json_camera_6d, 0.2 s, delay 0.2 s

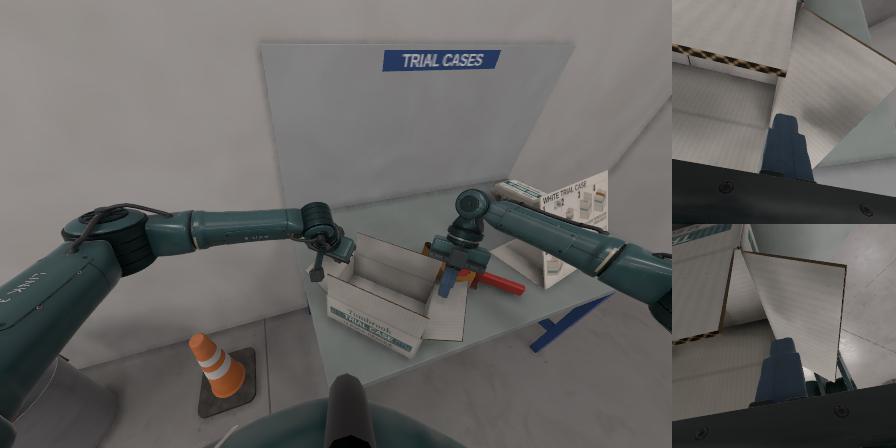R 252 156 523, -20 95 25, 88 29 -38, 0. L 6 93 609, 21 47 86, -88 -29 37, 0. Base. Camera 609, 0 -79 -62
{"right": {"position": [0.252, 0.156, 0.523], "rotation": [0.432, -0.141, 0.891, 0.879, 0.286, -0.381], "gripper": 0.000}, "left": {"position": [0.006, 0.093, 0.609], "rotation": [-0.427, 0.833, -0.352, -0.881, -0.294, 0.371], "gripper": 0.000}, "base": [0.000, 0.000, 0.000]}

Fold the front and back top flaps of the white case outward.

{"right": {"position": [0.194, 0.103, 0.565], "rotation": [0.466, -0.344, 0.815, 0.879, 0.288, -0.381], "gripper": 0.000}, "left": {"position": [0.065, 0.120, 0.545], "rotation": [-0.463, 0.705, -0.537, -0.880, -0.291, 0.376], "gripper": 0.000}, "base": [0.000, 0.000, 0.000]}
